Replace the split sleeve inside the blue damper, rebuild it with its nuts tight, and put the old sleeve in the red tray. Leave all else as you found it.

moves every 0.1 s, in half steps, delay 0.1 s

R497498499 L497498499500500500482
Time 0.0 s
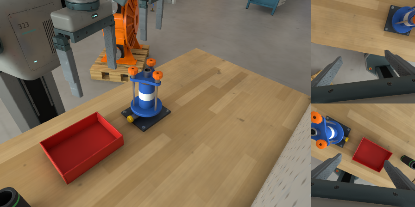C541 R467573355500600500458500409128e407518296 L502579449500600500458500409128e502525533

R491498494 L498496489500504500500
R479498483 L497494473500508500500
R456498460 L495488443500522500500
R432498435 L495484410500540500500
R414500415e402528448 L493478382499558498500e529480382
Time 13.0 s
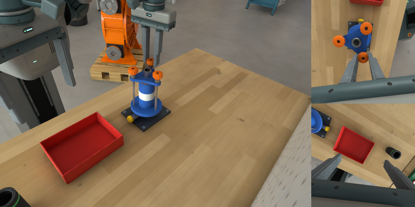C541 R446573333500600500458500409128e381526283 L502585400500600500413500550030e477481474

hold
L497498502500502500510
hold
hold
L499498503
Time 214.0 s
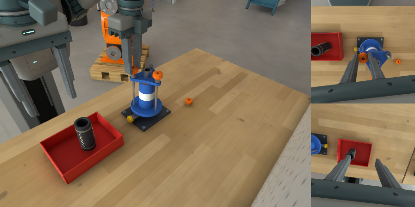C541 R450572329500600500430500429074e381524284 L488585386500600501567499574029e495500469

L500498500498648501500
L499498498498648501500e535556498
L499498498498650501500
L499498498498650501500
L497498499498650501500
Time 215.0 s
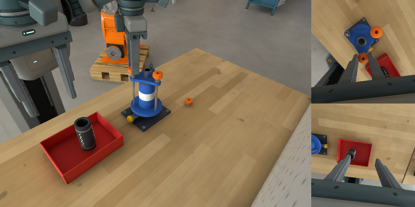C541 R450572329500600500430500429074e381523284 L488585386501600500522500402029e508522469

L496498501500650500500
L495498503500648500500e514544488
L495498503500648500500
L495498503500626500500
L496498505500594500510
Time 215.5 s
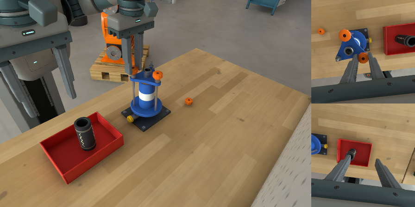C541 R450572329500600500430500429074e381524284 L488585386500600500424500435029e511531467

L498498504500554500500
L498498504
L498500501500478500500e497492499
L498498501500426500500
L499498503500382500500
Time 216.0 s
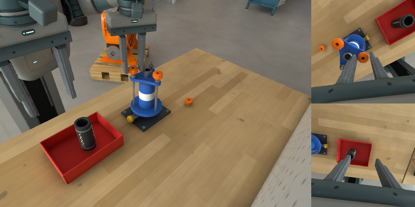C541 R450572329500600500430500429074e381524284 L488585386500600500410500456039e512534466

L498498504500360500500e489464509
L498498504498354501500
L498498504498354501500
L499498503498354501500e487462509
L499498503500354500500
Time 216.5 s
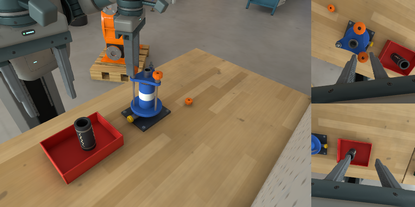C541 R450572329500600500430500429074e381524284 L488585386500600500489500401039e510527468

L499498503500354500500
L498498501498354501500e482456505
L499498503498354501500
L498498504498354501500
L498498504498354501500e475454502
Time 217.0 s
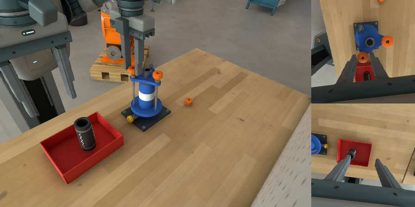C541 R450572329500600500430500429074e381523284 L488585386500600500582500443039e506517469

L498496504500354500500
L499496503500354500500
L499498503500354500500e467450498
L498498501498354501500
L499498503500354500500
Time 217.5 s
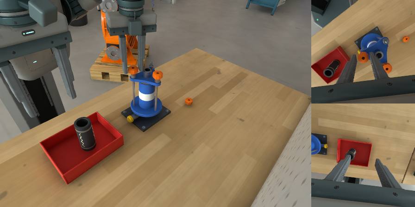C541 R450572329500600500430500429074e381523284 L488585386500600500589500545039e500507470

L499498503500354500500e456448491
L499498503500354500500
L498498501500354500500
L498498504500354500500
L498498504500354500500
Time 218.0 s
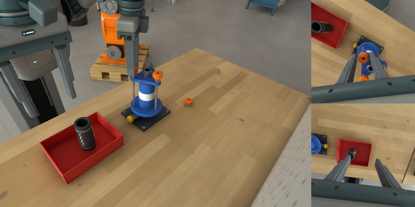C541 R450572329500600500430500429074e381524284 L488585386500600500503500600039e490495468

L498498504500354500500e436446476
L499498503500354500500
L499498503500354500500
L499498503500384500500
L499496503500430500500
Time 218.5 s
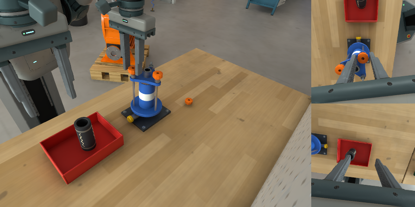C541 R450572329500600500430500429074e381523284 L488585386500600500413500550039e476483464

hold
hold
hold
hold
hold
hold
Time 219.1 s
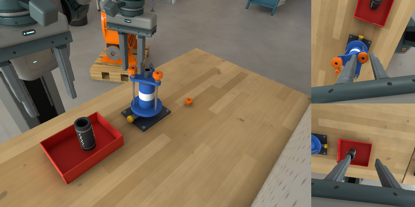C541 R450572329500600500430500429074e381523284 L488585386500600500405500531039e472480462

L498500504
hold
hold
hold
L499498503500500500461
hold
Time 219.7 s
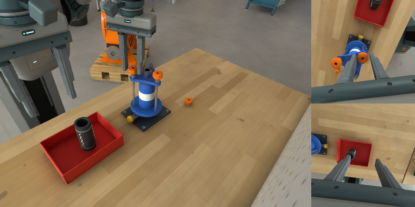C541 R450572329500600500430500429074e381523284 L488585386500600500405500532039e472480462

hold
hold
L496498505500512500500
L498498504500554500500
L498496504500600500500
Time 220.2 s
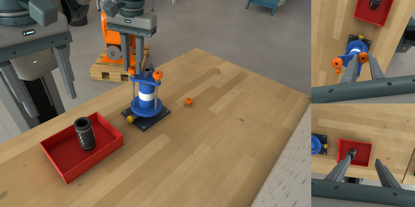C541 R450572329500600500430500429074e381523284 L488585386500600500406500535029e472481462

L498496504500634500500
L498496504500646500500
L498496504500648500500
L498496504498648501500e564560517
L498496504498648501500
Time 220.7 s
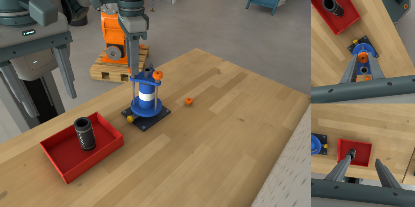C541 R450572329500600500430500429074e381523284 L488585386501600501475500597029e485489467

L499496503498648501500
L499496503500648500500
L499496503500648500500e551560504
L499496503500648500500
L499496503500648500500
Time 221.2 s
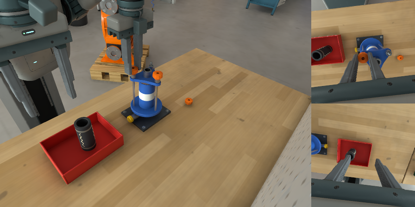C541 R450572329500600500430500429074e381524284 L488585386501600500575499567029e496502470

L499496503500648500500e537556497
L499496503500650500500
L499496503500650500500
L499496503500648500500e527552494
L498496501500648500500
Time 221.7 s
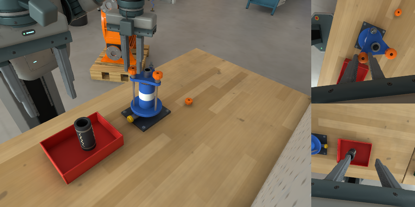C541 R450572329500600500430500429074e381523284 L488585386500600500593500464029e504513470

L497496502500648500500
L497496502500650500500e519548489
L498496504500650500500
L498496504500648500500
L498496504500640500500e515542490
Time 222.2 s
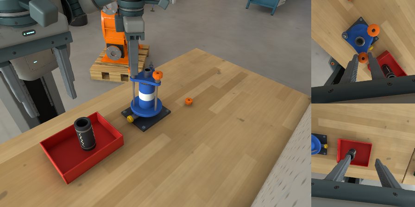C541 R450572329500600500430500429074e381524284 L488585386500600500511500401029e509523469

L498496504500610500500
L498496504500574500510
L498496504500538500500
hold
hold
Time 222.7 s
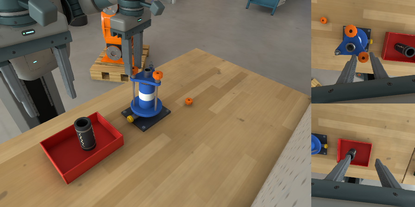C541 R450572329500600500430500429074e381523284 L488585386500600500449500414039e511529467

L499500503500490500500
L499500503500446500500
L499498503500400500500
L498498504500366500500e486460507
L497498502500354500500
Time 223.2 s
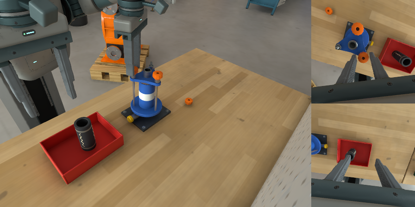C541 R450572329500600500430500429074e381523284 L488585386500600500481500402039e510528468

L498498504500352500500
L499498503500352500500
L499498503498352501500e480456506
L499498503498352501500
L499496503500350500500
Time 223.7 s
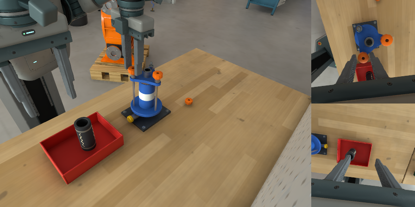C541 R450572329500600500430500429074e381524284 L488585386500600500578500437039e507519469

L499498503500350500500e472452502
L498498501500350500500
L499498503499352498500
L498498504500352500500e464448497
L498498504500352500500
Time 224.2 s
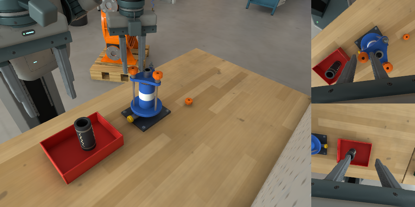C541 R450572329500600500430500429074e381524284 L488585386500600500591500541039e500508470

L498498504500352500500
L499496503500352500500
L499498503500352500500e451444487
L498498501500352500500
L499498503500352500500
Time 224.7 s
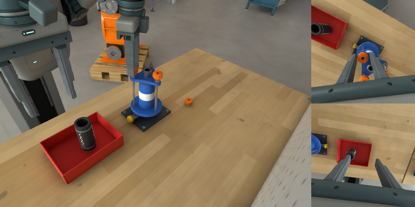C541 R450572329500600500430500429074e381524284 L488585386500600500506500600039e491496469

L498498504500352500500
L499498503500352500500
L499498503500358500500
L499498503500390500500
L499498503500426500461
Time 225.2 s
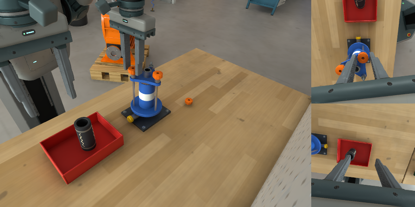C541 R450572329500600500430500429074e381523284 L488585386500600500415500553039e478484465

L498498504500464500500
hold
hold
L498498504500510500500
L498498504500552500500
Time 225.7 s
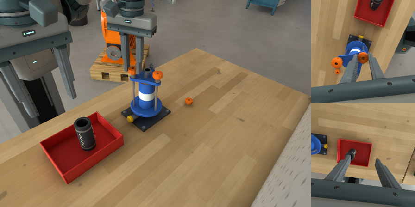C541 R450572329500600500430500429074e381523284 L488585386500600500405500532029e473481463

L498498504500598500500
L498498504500634500500
L498498504500646500500
L498498504500648500500e567558518
L498498504500646500500
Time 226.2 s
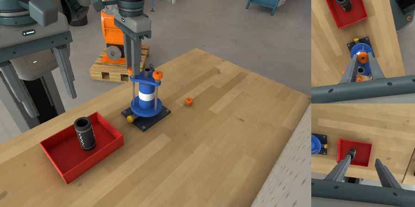C541 R450572329500600500430500429074e381523284 L488585386500600500453500589029e483488466

L499498503500646500500
L499498503500646500500
L499498503500646500500e553562508
L499498503500646500500
L499498503500646500500e543558503
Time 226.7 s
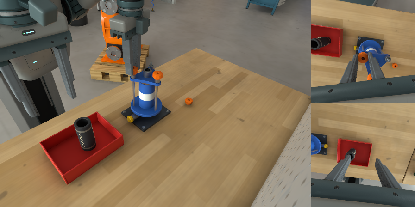C541 R450572329500600500430500429074e381523284 L488585386501600500556499583029e495500469

L499498503500646500500
L499498503500646500500
L499498503500646500500e531552496
L499498503500646500500
L498498501500646500500
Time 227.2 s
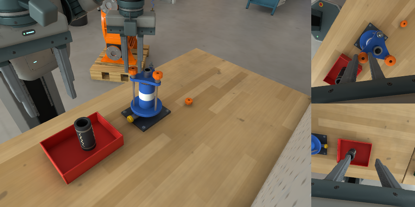C541 R450572329500600500430500429074e381524284 L488585386500600500600500491029e503511470

L498498501500648500500
L497498502500646500500e522550490
L497498502500646500500
L497498502500646500500
L498498504500648500500e517544489
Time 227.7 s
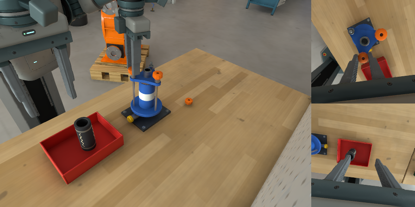C541 R450572329500600500430500429074e381524284 L488585386500600500539500408029e508522469

L498498504500648500500
L498498504500646500500
L498498504500646500500
L498498504500646500500e510538486
L498498504499636498500
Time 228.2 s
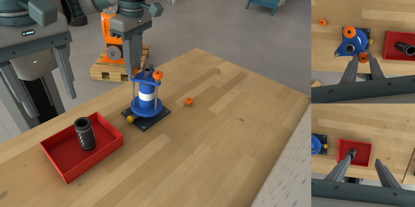C541 R450572329500600500430500429074e381523284 L488585386500600500438500422029e511531467

L498498504499594498500
hold
L499498506500516500500
hold
hold
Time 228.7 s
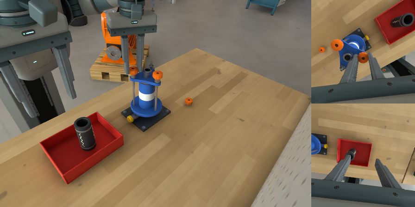C541 R450572329500600500430500429074e381523284 L488585386500600500407500463029e512535466

hold
L499498506502500499510
hold
hold
L498498501
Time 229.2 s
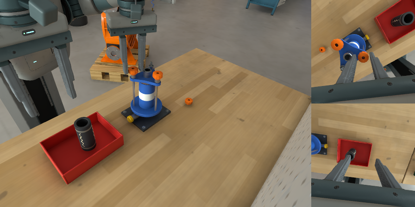C541 R450572329500600500430500429074e381523284 L488585386500600500407500464039e512535466

L498494501
L498480501
L503462505500494500500e488460508
L519438511498470501500e481434522
L541424518498442501531e479426533
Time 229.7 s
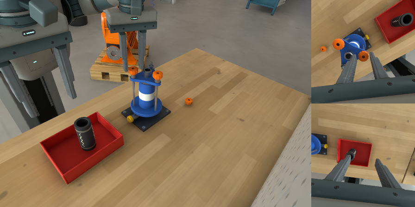C541 R450572329500600500430500429074e381523284 L488582386500600501407500462039e512533466

L575432529497408499500
L603454539500386500500
L622488546500370500500
L626512548500366500500e507498550
L622534546500364500500e510506547
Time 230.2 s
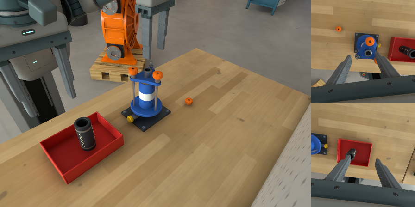C541 R450572329500600500430500429074e381524284 L507572393499600500457500410070e509522475

L616550543499364498500
L607568541500364500500
L601584538499364498500
L590596534500364500500e515538519
L578608530502364499500e514540514
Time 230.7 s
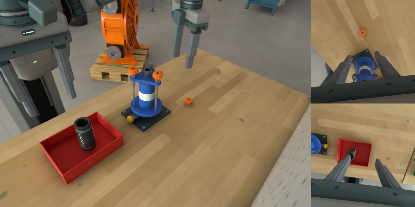C541 R450572329500600500430500429074e381524284 L530585401499600500553500415070e512526484

L562616524502366499500e514542507
L548622518499368498500e517548503
L533626514499372498500e516550502
L524620510499386498500
L512596507500422500500
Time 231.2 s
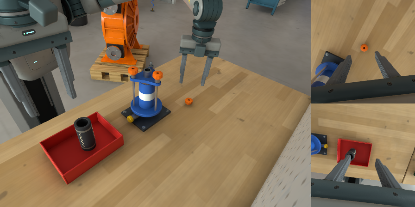C541 R450572329500600500430500429074e381524284 L542611406500600500600500496070e515534486

L503568505500460500500
L499534503499486498500
hold
hold
hold
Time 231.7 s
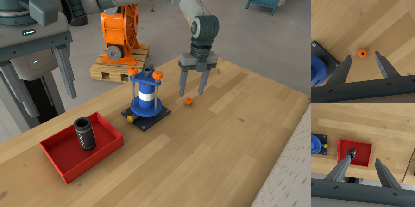C541 R450572329500600500430500429074e381524284 L544622406500600500598500522070e516540486

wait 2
L498500501500500500476
L498510501
L497522502
L497538502
L498546501
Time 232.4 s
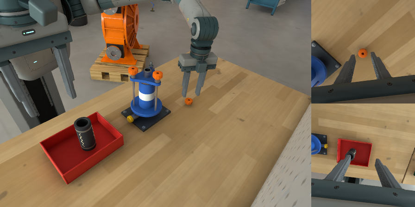C541 R450572329500600500430500429074e381524284 L543624406500600500598500522046e517541486

L498544501
L498534501
L499518503
L499508503
hold
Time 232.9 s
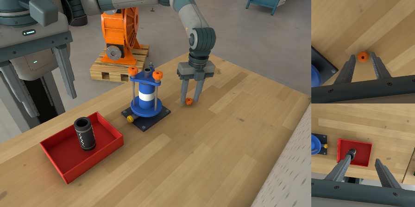C541 R450572329500600500430500429074e381524284 L543632406500600500598500522046e518546486

L498500501
L498500501500500500460
L498498501500500500460
L498498501500500500460
hold
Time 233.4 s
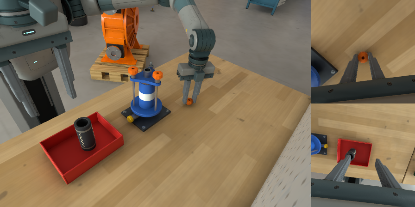C541 R450572329500600500430500429074e381524284 L543633406500600500598500522029e518546486

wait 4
L498482504
L498460504500496500500
L497422502500474500500
L494394502500446500500e486440497
L487370499500414500500e479420497
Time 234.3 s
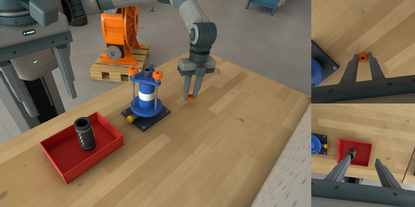C541 R450572329500600500430500429074e381524284 L543625406500600500596500529029e517543486

L478364500500392500500e472408495
L467362498500378500500
L457364497501374502500
L445370496501372502500
L431376494501372502500
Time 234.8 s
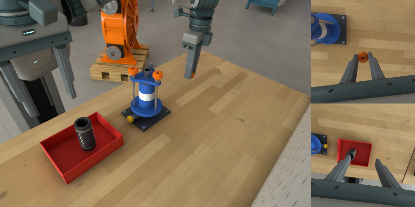C541 R450572329500600500430500429074e381524284 L538597405500600500545500590029e511524487

L418388493500372500500e448404494
L405398491500372500500e441402494
L390418490500374500500e437404492
L381440488499376503500e435412489
L384476489499388503500
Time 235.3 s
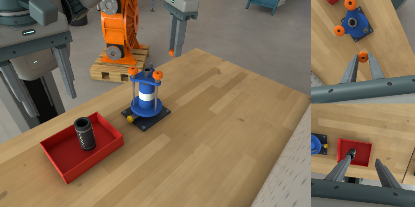C541 R450572329500600500430500429074e381524284 L519575403501600500454500589029e500503486

L395510491499404503500
L426534494501436502500
L460542498
L487532502
L497518502498498501500
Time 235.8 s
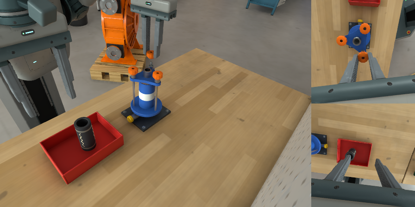C541 R450572329500600500430500429074e381524284 L502578400500600501415500553029e490492483

hold
hold
hold
L499498503
L501502504
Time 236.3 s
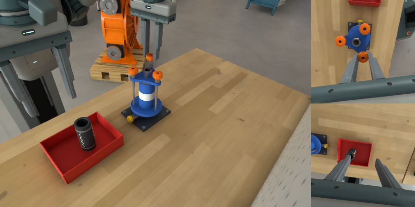C541 R450572329500600500430500429074e381524284 L502580400500600500415500553029e491492483

L501504504
L501508504
L499510503
L499512503
L499512503
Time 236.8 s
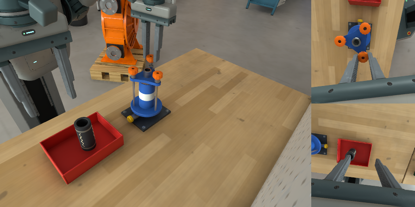C541 R450572329500600500430500429074e381524284 L502582401500600500415500553029e491493483

L499514503
L498512504
hold
hold
L497500502500548500500
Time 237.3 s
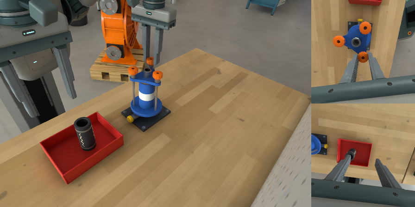C541 R450572329500600500430500429074e381524284 L502584401500600500415500553029e492494483

L498500501500598500500
L498500501500638500500
L498500501500650500500e544556509
L498500501500652500500
L497500502500654500500
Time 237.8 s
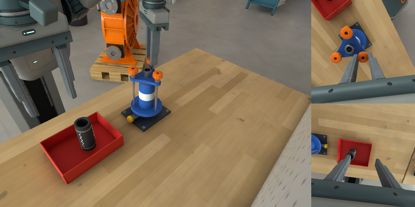C541 R450572329500600500430500429074e381524284 L502584401500600500475500597029e498501484

L497500502500654500500
L497500502500654500500e534556501
L497500502500652500500
L497500502500652500500
L497500502500652500500e527550497
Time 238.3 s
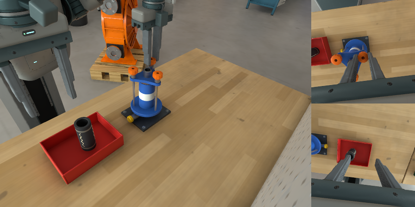C541 R450572329500600500430500429074e381524284 L502584400500600500576500565029e505512486

L497500502500654500500
L497500502500654500500
L497500502500652500500e522546493
L498500504500652500500
L498500504500652500500
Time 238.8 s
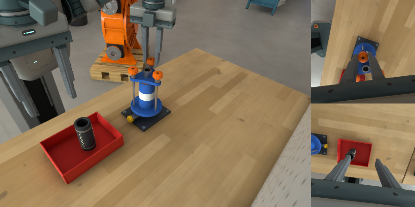C541 R450572329500600500430500429074e381524284 L502584400500600500592500460029e510522485

L498500504500652500500e516542492
L498500504500652500500
L498500504499650498500
L498500504499648498500
L498500504499646498500e511536491
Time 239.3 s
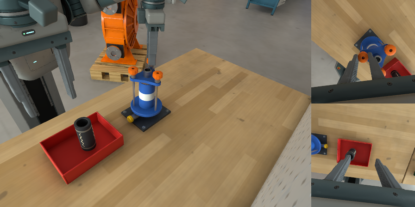C541 R450572329500600500430500429074e381523284 L502584400500600500505500400029e513530484

L499500503500642500500
L499500503500616500500e504514495
L499500503500582500510e498496501
L499500503500546500500
hold
